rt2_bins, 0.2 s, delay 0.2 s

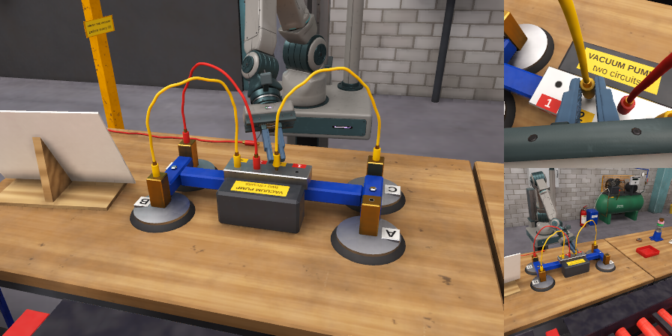R 645 -4 133, 72 27 -64, 35 -94 0, 15. Base. Camera 1528 135 606, -85 -19 -49, -19 98 -4

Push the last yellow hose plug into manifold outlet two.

0 128 128 126 128 128 128 254 128 128 128
